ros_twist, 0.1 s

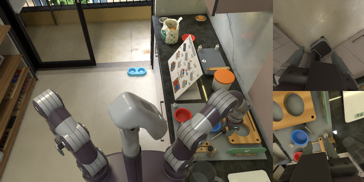R 267 -507 197, 0 0 -100, -100 7 0, 46. L 239 369 144, 0 0 -100, 64 -77 0, 94. Base. Camera -311 -25 1260, 64 1 -77, -4 -100 -4

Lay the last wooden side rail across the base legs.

right_twist: {linear: {x: 0.002, y: 0.142, z: -0.101}, angular: {x: 0.00, y: 0.00, z: 0.00}}
right_gripper: {position: 0.046}
left_twist: {linear: {x: 0.000, y: 0.000, z: 0.000}, angular: {x: 0.00, y: 0.00, z: 0.00}}
left_gripper: {position: 0.094}
cmd_vel: {linear: {x: 0.000, y: 0.000}, angular: {z: 0.00}}
